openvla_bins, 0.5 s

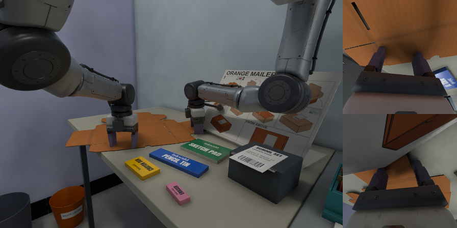R 114 61 787, 7 92 38, 9 37 -92, 65. L -169 102 623, -1 97 24, 99 3 -10, 67. Base. Camera 260, 1 -97 -23

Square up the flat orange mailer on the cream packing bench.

128 128 128 128 128 128 76 128 128 128 128 128 128 183 128 128 128
